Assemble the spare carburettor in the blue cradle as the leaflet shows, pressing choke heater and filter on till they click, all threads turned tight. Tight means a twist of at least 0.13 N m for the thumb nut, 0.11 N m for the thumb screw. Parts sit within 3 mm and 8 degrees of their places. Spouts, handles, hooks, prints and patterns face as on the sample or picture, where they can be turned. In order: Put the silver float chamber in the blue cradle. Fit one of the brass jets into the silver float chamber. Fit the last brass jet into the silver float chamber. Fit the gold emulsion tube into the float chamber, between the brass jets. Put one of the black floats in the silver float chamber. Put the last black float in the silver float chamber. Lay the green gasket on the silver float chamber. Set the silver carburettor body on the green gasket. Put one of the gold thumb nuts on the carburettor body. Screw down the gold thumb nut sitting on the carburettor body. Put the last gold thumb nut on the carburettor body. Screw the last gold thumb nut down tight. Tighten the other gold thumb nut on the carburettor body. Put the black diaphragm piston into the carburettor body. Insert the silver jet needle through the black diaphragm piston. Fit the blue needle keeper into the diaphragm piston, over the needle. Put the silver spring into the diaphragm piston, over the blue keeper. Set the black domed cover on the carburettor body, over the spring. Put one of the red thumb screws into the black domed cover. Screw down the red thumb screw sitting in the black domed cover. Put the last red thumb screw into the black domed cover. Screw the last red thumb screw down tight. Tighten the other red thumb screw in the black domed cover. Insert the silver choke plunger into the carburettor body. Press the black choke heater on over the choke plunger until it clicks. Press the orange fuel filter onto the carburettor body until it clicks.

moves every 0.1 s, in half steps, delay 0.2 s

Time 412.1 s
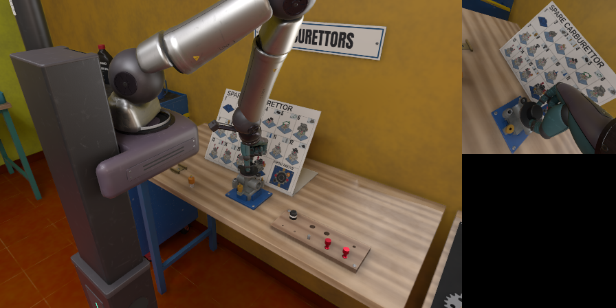C529 R512631471501600500525500597020t516523624i516570626m506545563r490543556l478541551e524503404

Rt499496500m500500506r500498506l500498505
Rt499499500i499501500m500500506r500499503
Rm500500506r500497504l500500502
Rm500499505r500498503l501500502
Rr500499503
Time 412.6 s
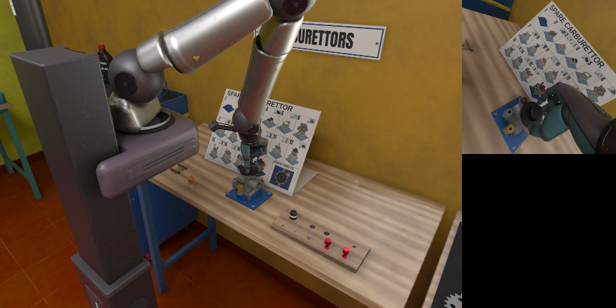C529 R512631471501600500525500597028t515517624i515576626m506544571r490541562l478539556e524503404

Rr500500502l500500502
Rl500500502
Rr500501501
R498492500t500505500i500494500r500501501
R498474500
R503450493502502500500t500505500i500494500
R512426479502504500500t500504500
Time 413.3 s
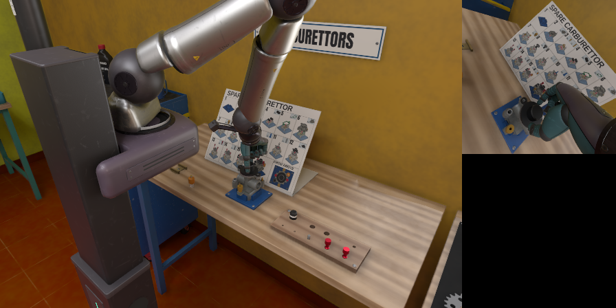C529 R512631471501600500525500597024t515520624i515573626m506544574r490540566l479539559e523501404

R528424459500506500500t500501500i500497499
R546448431500508500500t500506499i500492498m500500499r500500499l500500499
R564482410500508502500t500501500i500498500m500500501r499500500l500500501
R574512398500508502500t500505499i500495499m500500499r500500499l500500499
R578528395500508500500t499499501i499504501m500500501r500500501l500500501
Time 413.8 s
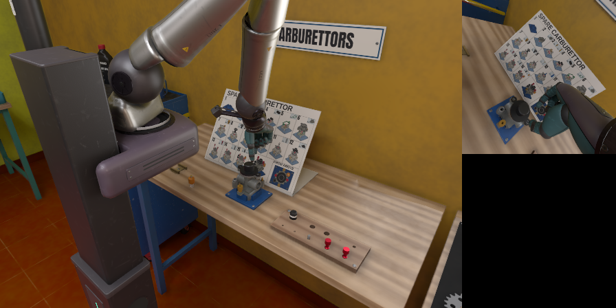C529 R518618463501600500528500596014t516526624i516565625m506543573r490540565l479539559e511492387

R576538396500508500500
R574540398500510500500t500498500
R572542398500510500500i500501500
R572542398500508500500
R573542400500508500500
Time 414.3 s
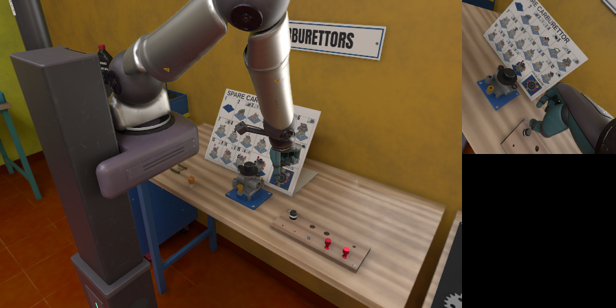C529 R535625441500600500534499594016t515525624i515568626m506543574r490540566l478539560e503508360

R573542400498508500500
R573542402498508500500
R568542408498508500500
R558540420500508500500
R544536437
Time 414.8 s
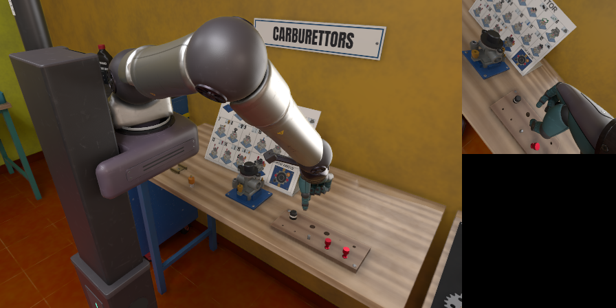C529 R550633421500600500540500592016t515525624i515568626m506543574r490540566l478539560e496522348

R531532456500504498500
R521528473
R513524485
R507520492500502500500
R502512498
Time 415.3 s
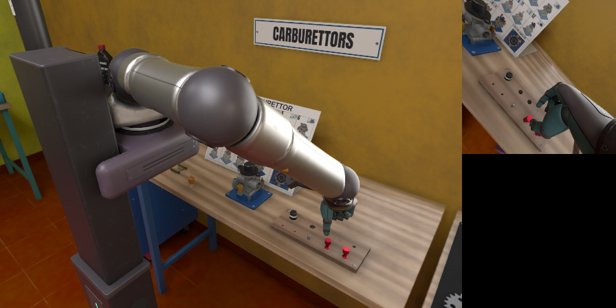C529 R560642407500600500543500590016t515525624i515568626m506543574r490540566l478539560e494536344

hold
hold
hold
hold
hold
R498498502
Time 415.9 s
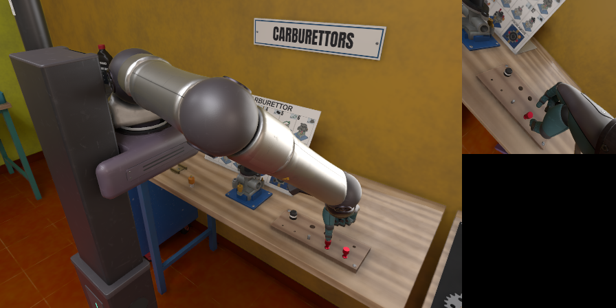C529 R561644406500600500544500590016t515525624i515568626m506543574r490540566l478539560e494537344

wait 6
R498518502
R498536502498500500500
R496546501
R498542500
R498528500
hold
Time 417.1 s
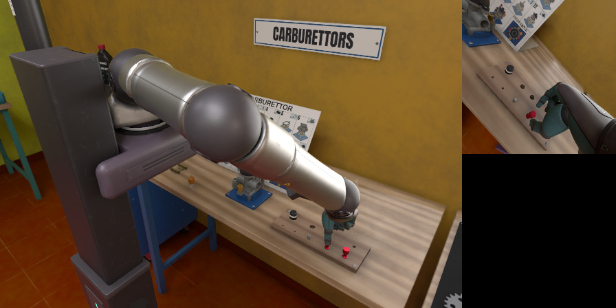C529 R561649406500600500544500590016t515525624i515568626m506543574r490540566l478539560e495540344

hold
Rt500504500i500494500
hold
Ri501494500
Rt500503501i501494500
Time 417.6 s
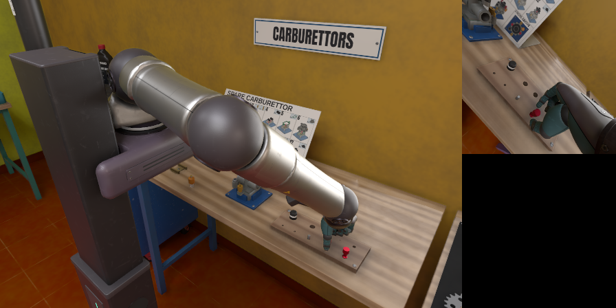C529 R561653406500600500544500590012t515527624i515565626m506543574r490540566l478539560e496543345

Rt500503501i501494500
Rt499504500i500494500
Rt500504500i500499500
Rt500506498i500495498m500500499r500500499l501500499
Rt501509497i502490496m500500497r500500497l501500497
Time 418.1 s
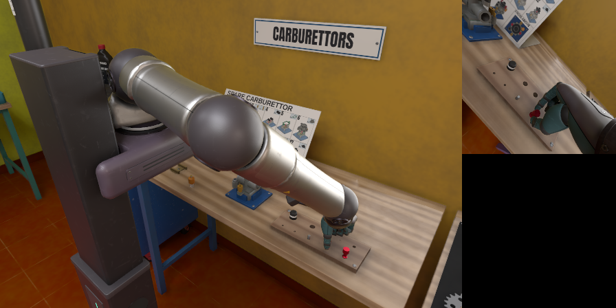C529 R561653406500600500544500590005t515531625i516558626m506543574r490540566l478539560e496543345

Rt501511496i502487495
Rm500500497r500500497l501500497
Rm500500497r500500497l501500497
Ri502489496m500500497r500500497
Rm500500497r500500497l500500498
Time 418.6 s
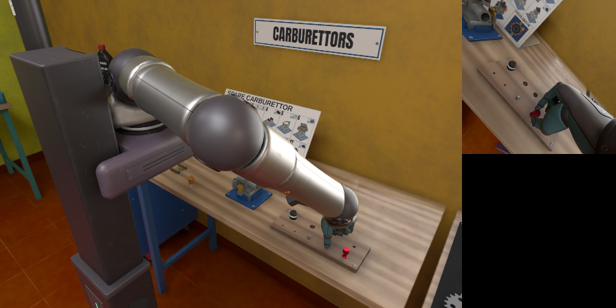C529 R561653406500600500544500590004t515532624i516557625m506544571r490540563l479539556e496543345

Rm500500497r500500497l500500498
hold
R498496500m500500497r500501498l500501498
R497482503
R493466508m500500497r499501498
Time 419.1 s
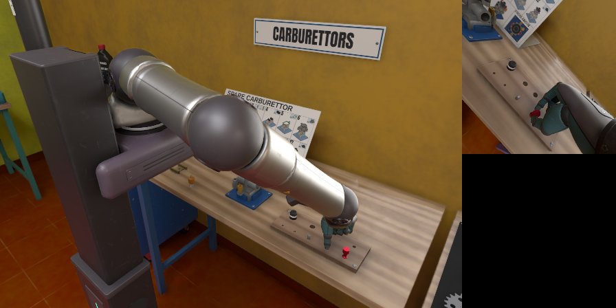C529 R561653406500600500544500590004t515532624i516557625m506544567r491540559l479539553e496543345

R479454527
R462448553t502511497m500501498r499501499l500501499
R445448577
R434448594
R428450602r500502499l500501500
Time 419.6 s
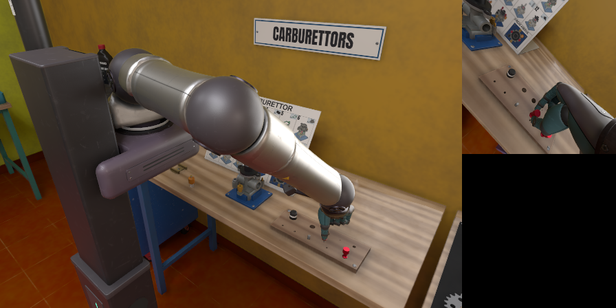C529 R557645412500600500544500590004t515532624i516557625m507545563r490541556l478541551e497532347

R426452604
R426454602
R426454604
R426452604
R426452604
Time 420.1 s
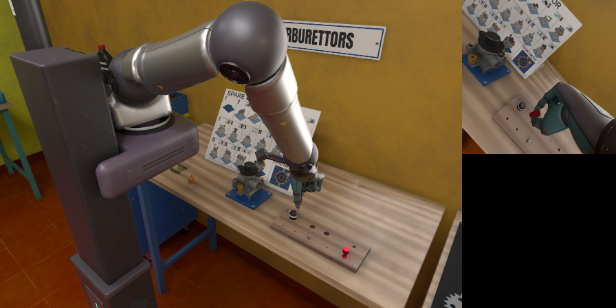C529 R542634434500600499544501590005t515532624i516557625m507545563r490543556l478542551e507511362

R426454602
R427458598
R435466588e519450608
R446476573e514466591
R462492551
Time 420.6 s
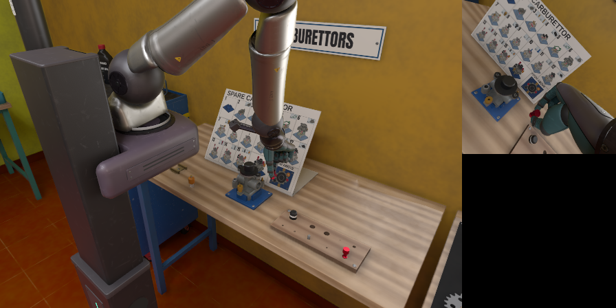C529 R526624456500600499544501590005t515532624i516557625m507545563r490543556l478542551e515494390

R476508532
R487518515
R495520505
R498514500
hold
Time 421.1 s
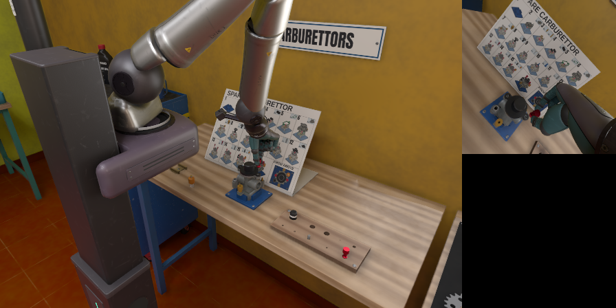C529 R519624465500600499544501590005t515532624i516557625m507545563r490543556l478542551e518495400

hold
hold
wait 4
R497498497
hold
hold
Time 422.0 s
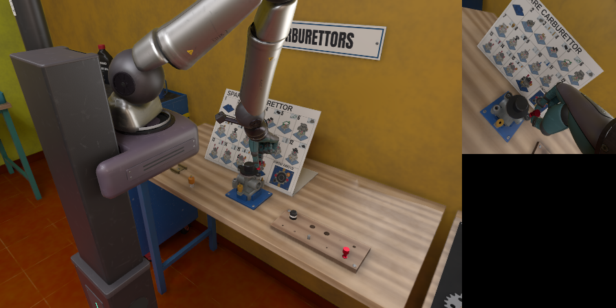C529 R519626465500600499544501590005t515532624i516557625m507545563r490543556l478542551e519496400

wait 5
R498502500
R498506500
R498510500
R500510498
R500510498502500498500
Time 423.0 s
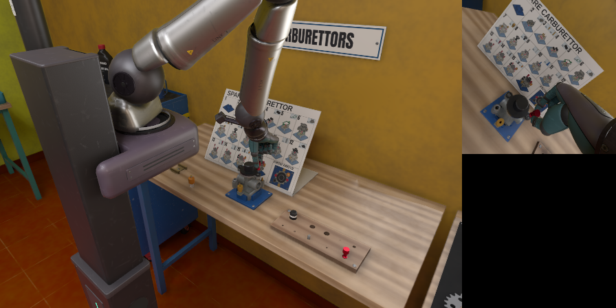C529 R519626465500600499544501590005t515532624i516557625m507545563r490543556l478542551e520497400

R498510498
R498512498
R498512498500500500500
R498508498
hold
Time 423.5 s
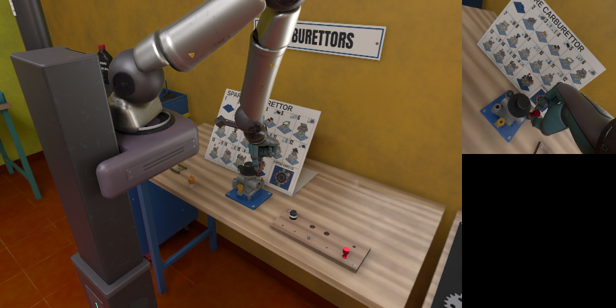C529 R519629465500600500544500590005t515532624i516557625m507545563r490543556l478542551e521500399

hold
hold
Rt501512497i502488496
Rt501504498i501496498m500500501r500500501l500500501
Rt500495500i500504500m500500502r500499502l500499502
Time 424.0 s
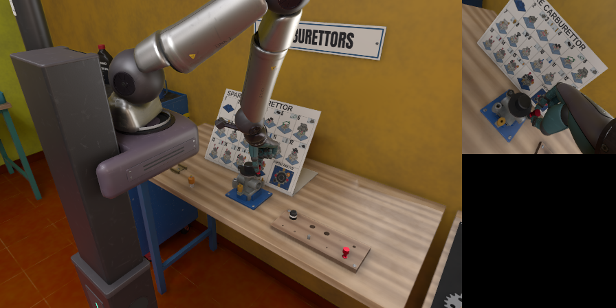C529 R519630465500600500544500590004t515532624i516558625m507545563r490543556l478542551e522500400

Rt498495500i501504500m500500503r500499502
Rt494497500i506502500r500499502l501499502
Rt490502500i510498500m500500502r500500502
Rt489505500i510495500m500500502l501500502
Rt494507500i506494500r500500501
